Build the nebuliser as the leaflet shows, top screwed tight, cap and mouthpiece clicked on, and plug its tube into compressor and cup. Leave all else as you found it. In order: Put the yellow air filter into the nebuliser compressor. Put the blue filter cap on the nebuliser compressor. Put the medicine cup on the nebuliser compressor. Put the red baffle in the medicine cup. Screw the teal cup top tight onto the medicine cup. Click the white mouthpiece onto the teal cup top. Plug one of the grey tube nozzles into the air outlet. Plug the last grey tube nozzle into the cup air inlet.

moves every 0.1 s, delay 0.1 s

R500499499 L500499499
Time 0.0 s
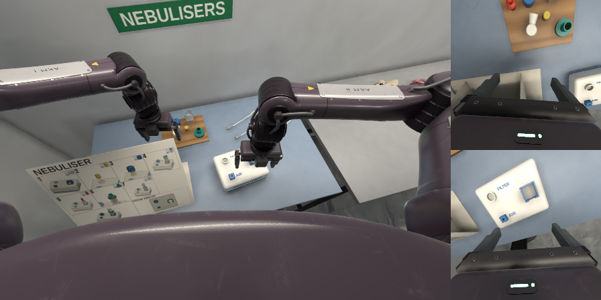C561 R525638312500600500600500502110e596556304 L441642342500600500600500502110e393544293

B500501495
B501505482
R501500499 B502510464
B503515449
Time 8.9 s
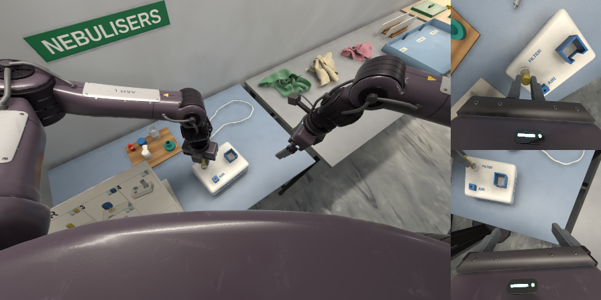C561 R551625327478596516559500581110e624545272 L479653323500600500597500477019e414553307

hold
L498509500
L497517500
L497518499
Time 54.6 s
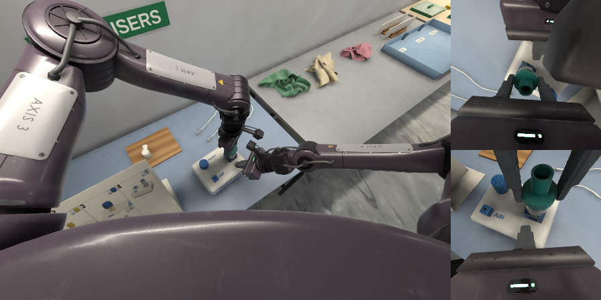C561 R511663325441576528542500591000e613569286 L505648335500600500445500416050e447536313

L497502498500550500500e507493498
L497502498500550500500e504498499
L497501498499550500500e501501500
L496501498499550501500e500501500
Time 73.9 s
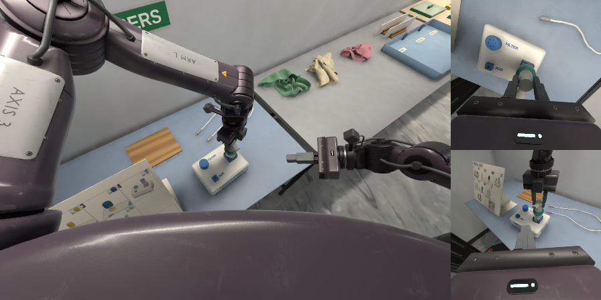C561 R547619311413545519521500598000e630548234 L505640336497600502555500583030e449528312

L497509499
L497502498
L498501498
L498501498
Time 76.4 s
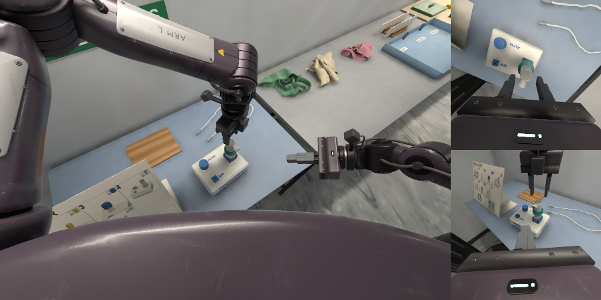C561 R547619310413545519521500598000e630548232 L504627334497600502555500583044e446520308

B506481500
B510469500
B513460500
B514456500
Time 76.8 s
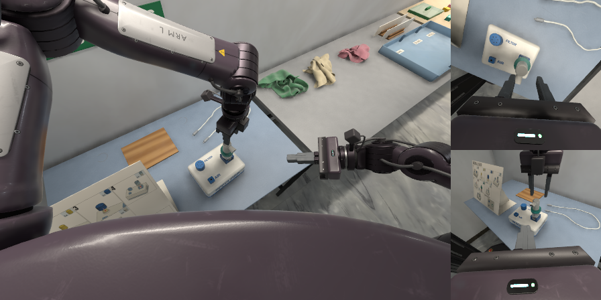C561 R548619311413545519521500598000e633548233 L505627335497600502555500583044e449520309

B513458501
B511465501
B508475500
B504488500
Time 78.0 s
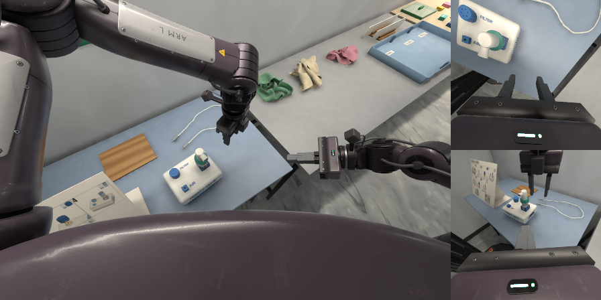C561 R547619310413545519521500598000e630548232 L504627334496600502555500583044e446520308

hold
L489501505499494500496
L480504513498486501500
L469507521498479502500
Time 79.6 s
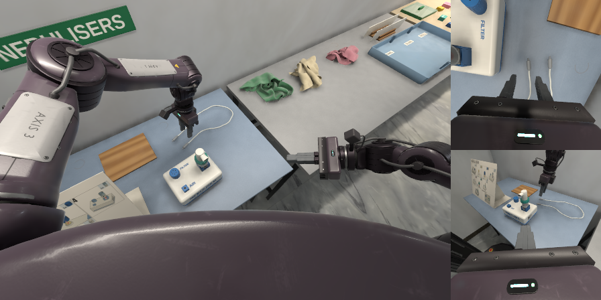C561 R547619310413545519521500598000e630547232 L457658359487598485429501571040e434551313

L497518500
L500509499
hold
hold
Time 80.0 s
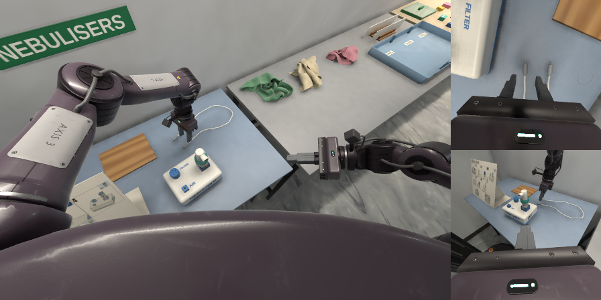C561 R547619310413545519521500598000e630547232 L454668360487598485424500565040e437559312

hold
hold
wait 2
L498508497500499499500
L497518495499498499500e507521497
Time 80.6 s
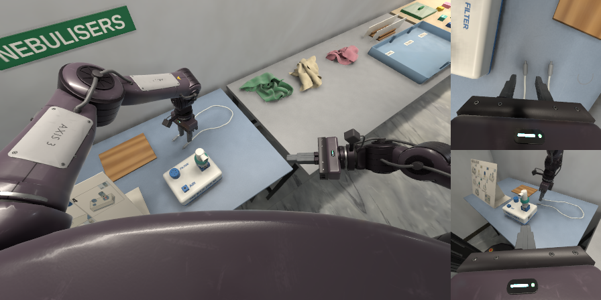C561 R547619310413545519521500598000e630548232 L454668360487598485424500565040e437559313

L496524494
L496524494500499500500
L497519496
L498514496
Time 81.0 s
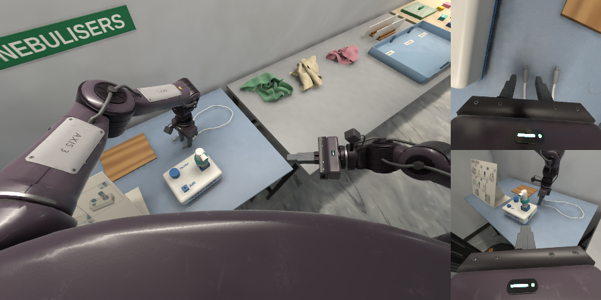C561 R547619310413545519521500598000e630547232 L453678358488598484422501563040e439567311

L498507497
hold
L499499498
L499499498500500500460
hold
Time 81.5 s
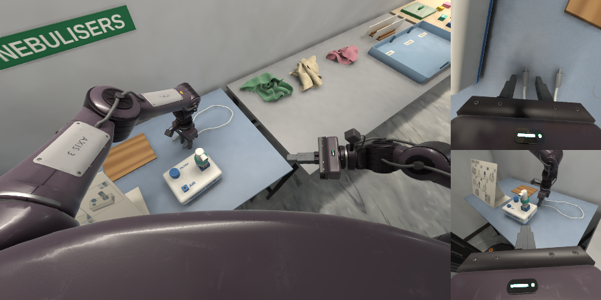C561 R547619310413545519521500598000e630547232 L453681358488598484422501563040e441570310

hold
hold
hold
hold
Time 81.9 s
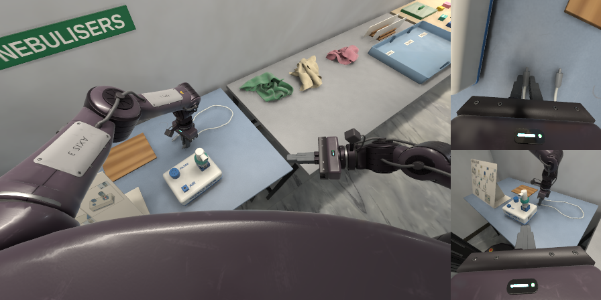C561 R547619310413545519521500598000e630547232 L453681358488598484422501563013e441570310

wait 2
L499487498
L499473498
L499461497502500499500
L500456492504500497500e459470499
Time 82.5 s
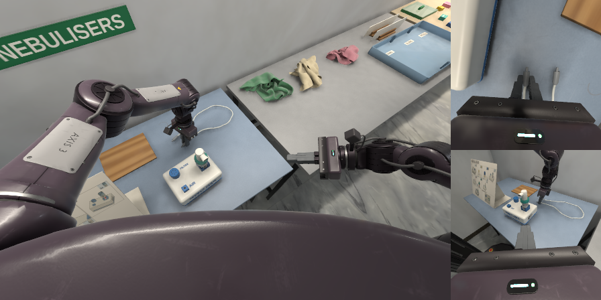C561 R547619310413545519521500598000e630547232 L453675358488598484422500563012e437565311

L502462487508500493500e445477490
L504471483512500490500e439487481
L507480478516500487500e435500470
L510487475520500484500e433510458
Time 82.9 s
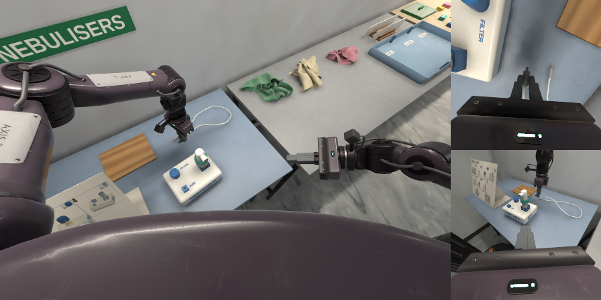C561 R547619310413545519521500598000e630548232 L454660353496600496422499563012e413555307

L511491471523500481500e435509448
L512490468526501479500
L513489465526501479500
L511490464524500480500e462513433
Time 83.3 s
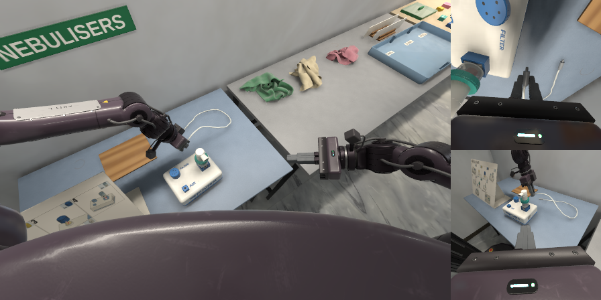C561 R547619310413545519521500598000e631548232 L459654342522593530422498563012e385558285

L510489466523500481500e473514437
L506489464522500482500e482511444
L504489461521500483500e489508456
L502488456522500482500
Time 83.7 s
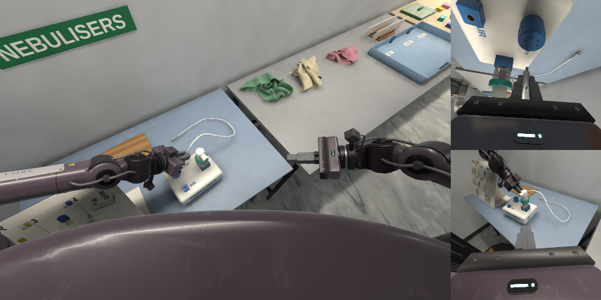C561 R547619311413545519521500598000e631548233 L463649328545568558421499562012e372562258

L500486449524500481500
L498490449522500482500
L498501458517500486500
L500511472512501491500
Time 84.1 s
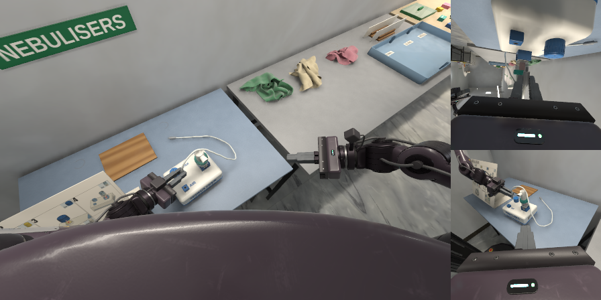C561 R547619311413545519521500598000e631548233 L462644308557533575420501561012e371567248

L502518486
L502516495
L501508498
hold
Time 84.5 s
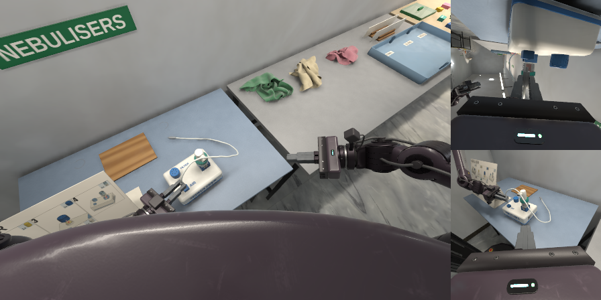C561 R547619311413545519521500598000e631548233 L462650301560520577421501561012e375577250

hold
hold
hold
hold
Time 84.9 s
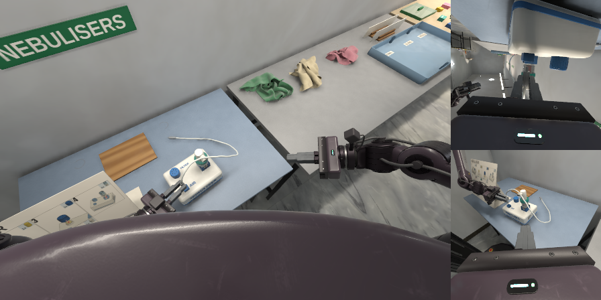C561 R547619311413545519521500598000e631548233 L463650301560520577421501561012e375578250

hold
hold
L500500499
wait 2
L501503499
L502507500
L501508500500500499500
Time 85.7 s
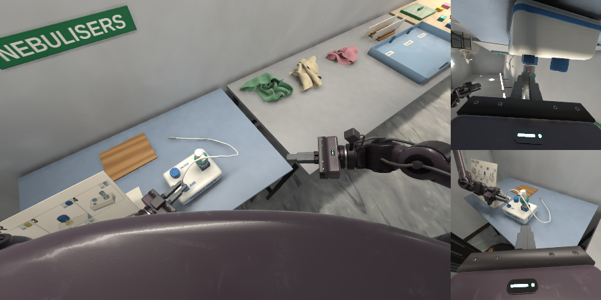C561 R547619311413545519521500598000e631548233 L463652301560520577421500561012e376578250

L500508499
L500509498
L500511499
L500510499
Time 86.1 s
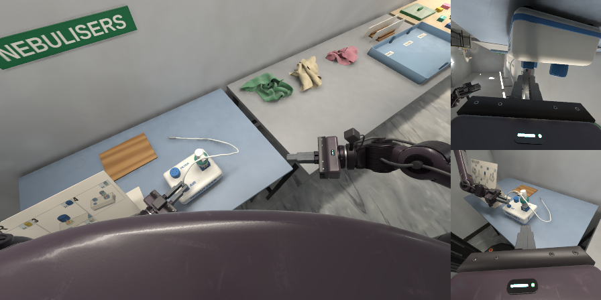C561 R547619311413545519521500598000e631548234 L463654302560518578421501561012e377582251

hold
hold
hold
L500511499498493502500
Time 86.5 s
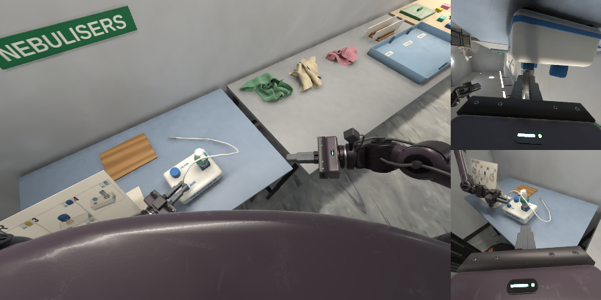C561 R547619311413545519521500598000e631548234 L463654302560517578421501561012e378582252

L500513499498486502500
L500514499497483502500
L500516499496484501500e516525489
L500517498495491501500e510516489
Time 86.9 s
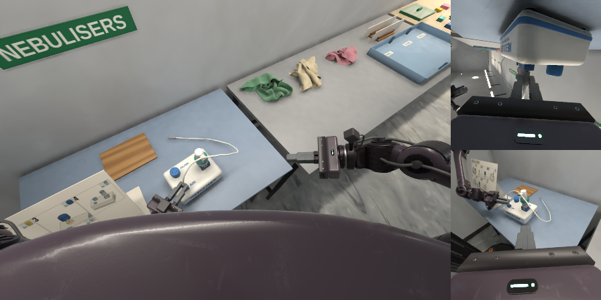C561 R547619311413545519521500598000e631548235 L463655303543516589410500543012e382590250

L500517498e502505493
L500516498495506502500e494493496
L500516498495512503500
L500515498495515503500
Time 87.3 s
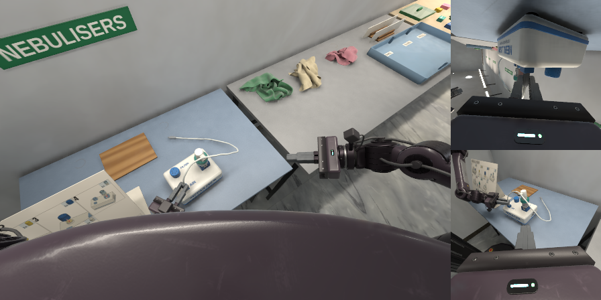C561 R547619311413545519521500598000e631548235 L463656303543515589410501543012e384594247

L500515498495515503500
L500514497495515503500
L499514497495513503500
L499513497495508503500
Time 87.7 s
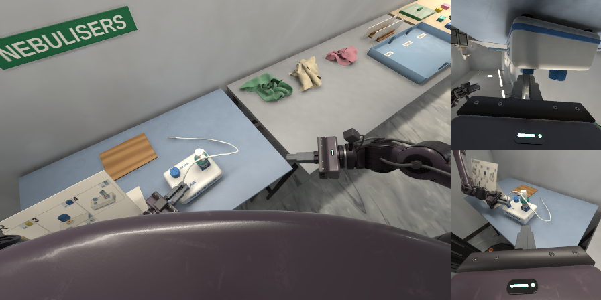C561 R547619311413545519521500598000e631548234 L463656302561515578421501561012e379586249

hold
L499513498496496503500
L499513498496489503500
L499513498495486503500
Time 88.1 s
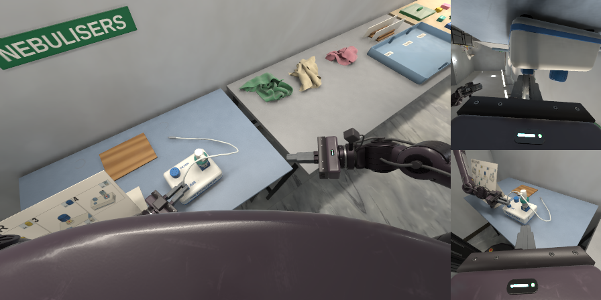C561 R547619311413545519521500598000e631548234 L463656302560515579420501561012e378584249

L499513498495487503500
L499513498495487502500
L499513498495487502500
L499513498495492502500
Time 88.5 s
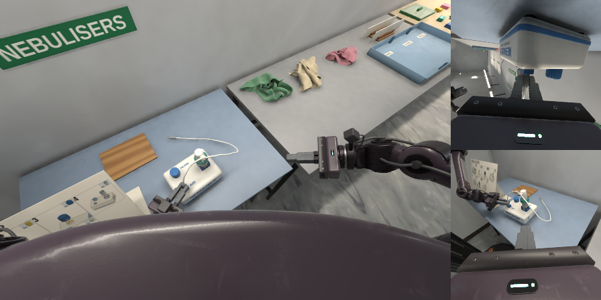C561 R547619311413545519521500598000e631548234 L463656302543515589410500543012e382592246

hold
L500513498495507502500e492491497
L500513497495514502500
L500512497495518502500
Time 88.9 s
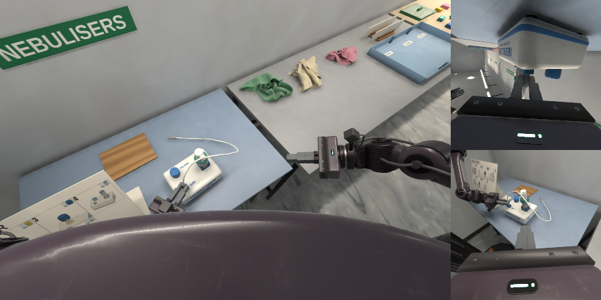C561 R547619311413545519521500598000e630548234 L463656303544515588411500545012e383593245

L500512497495517502500
L500512497495511503500
L500511497
L500506498
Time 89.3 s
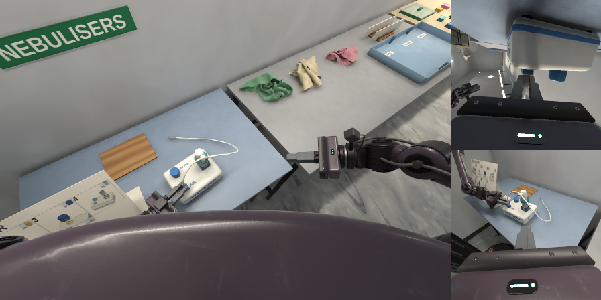C561 R547619311413545519521500598000e631548234 L463656302560516579420501560012e378585247

L500501498
L500497498
L500494498
L500493498
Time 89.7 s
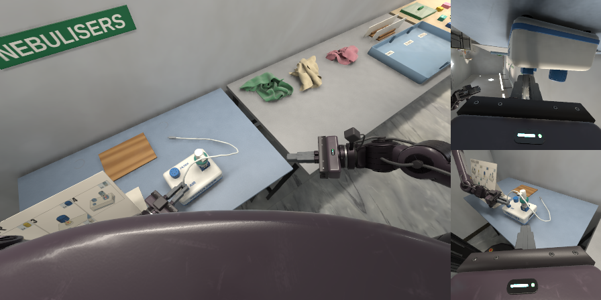C561 R547619311413545519521500598000e631548233 L463656301560521577421501561012e377582245

L500494497501500499500
hold
L500495498
hold
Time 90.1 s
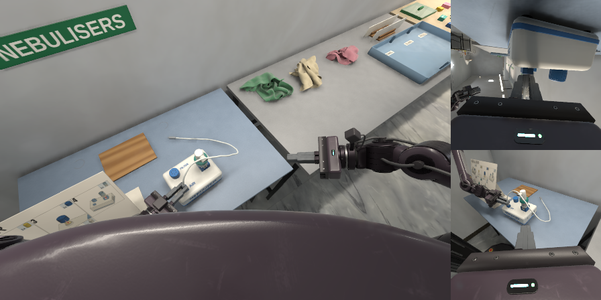C561 R547619310413545519521500598000e631548232 L463656301560522577421501561012e377581245

hold
hold
L500495499501500499522
hold
hold
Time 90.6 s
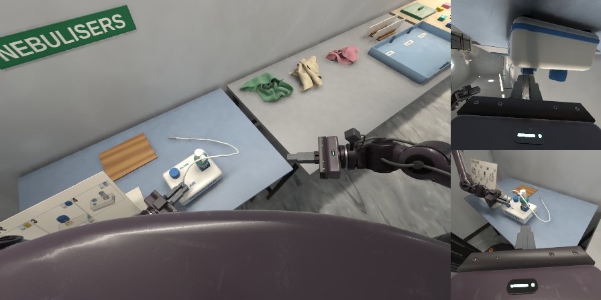C561 R547619310413545519521500598000e631548232 L463655301560522577421501561012e377581245

hold
hold
hold
L497500496
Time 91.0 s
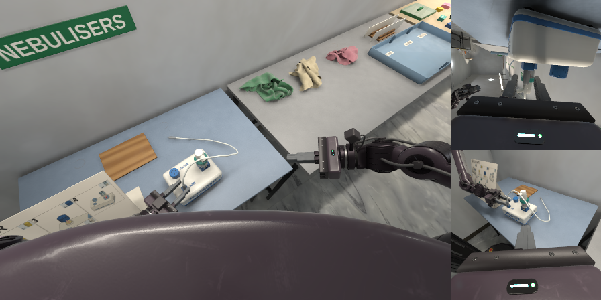C561 R547619311413545519521500598000e631548233 L463654301560520578421501561034e376581246

L490497487
L484491478
L480480473
L478469473500500498500
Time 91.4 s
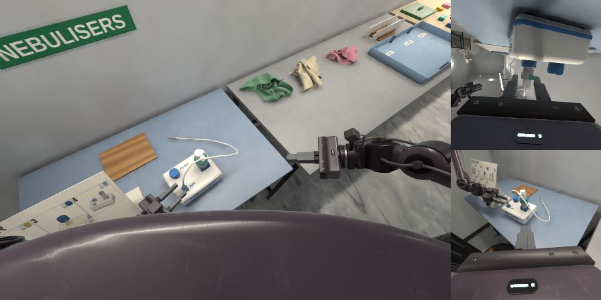C561 R547619311413545519521500598000e631548233 L459652296560521577421501561034e374578243

L479461480497499495500
L481459489493498489500
L482464500489496481500
L481470507485495475500
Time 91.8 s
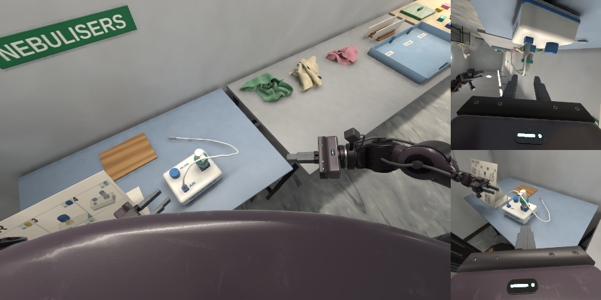C561 R547619311413545519521500598000e631548233 L450637288560520577420511559034e369559238

L480473509483495472500
L480473508482495472500
L481473508482495473500
L482475509482496473500
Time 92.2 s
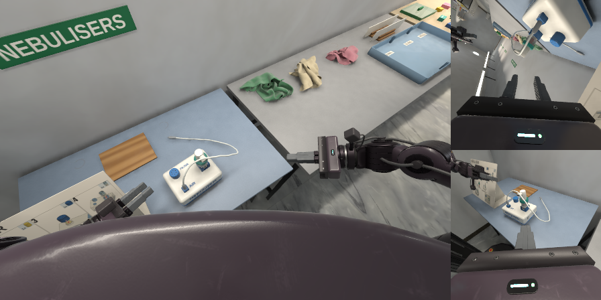C561 R547619311413545519521500598000e631548233 L442624291561516578429555545034e369544235

L483477509481497474500
L484479509480498475500e506473488
L485481509479499475500
L486482510478500476500
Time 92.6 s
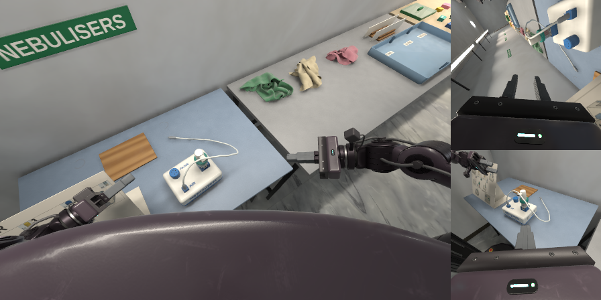C561 R547619311413545519521500598000e631548233 L434614296563514576456588520034e371532232

L487484510477501477500
L489486510476502478500
L490488510475503480500
L490490511474503481500
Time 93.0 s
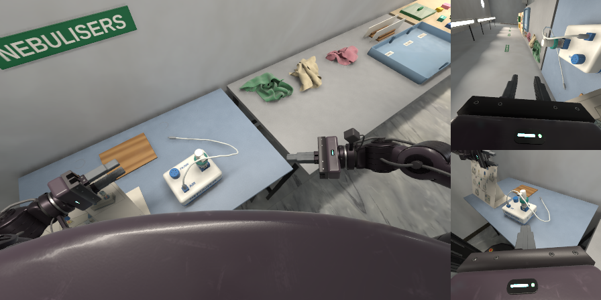C561 R547619311413545519521500598000e631548233 L429608301570516570490599488034e374523227

L491491511473503482500
L491491511472503483500
L491490510471502485500
L491490510470501486500
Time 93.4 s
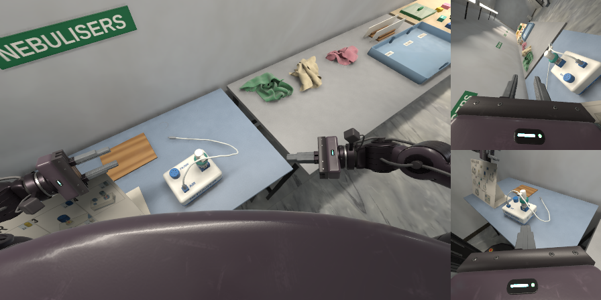C561 R547619311413545519521500598000e631548233 L424604306578522558514585449034e376519224

L491491510470501486500
L491491511470501487500
L491491510469500489500
L491491510470500490500
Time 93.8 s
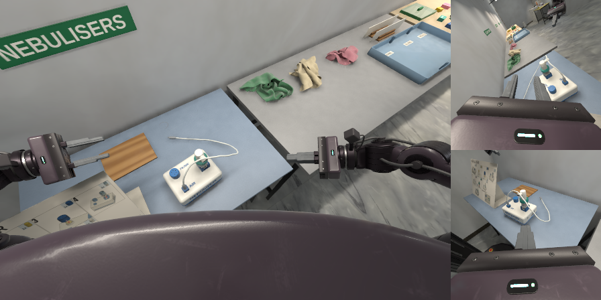C561 R547619311413545519521500598000e631548233 L420600311585529545527549417034e376520224

L492492508473500492500
L494493507478499494500
L496495504485499496500
L498496502491500497500
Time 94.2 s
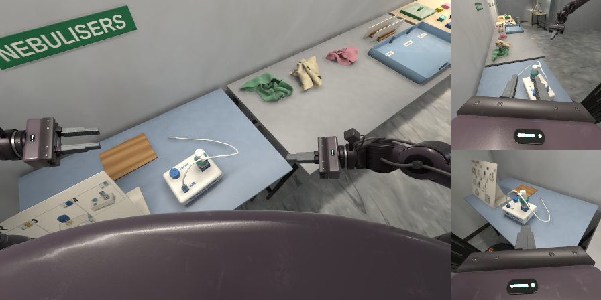C561 R547619311413545519521500598000e631548233 L417596315588534532531509405034e374523225

L499498500496500499500
hold
hold
hold
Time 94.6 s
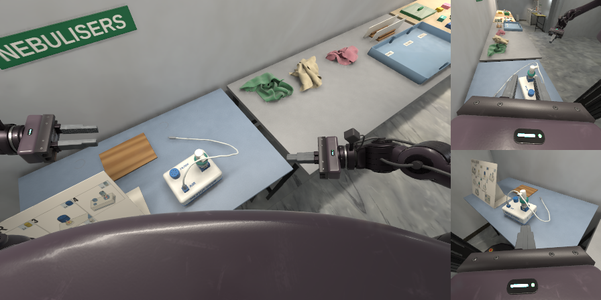C561 R547619311413545519521500598000e631548233 L416595316589534530532500405034e374524226

hold
L501499499
L502499499
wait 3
B501504501
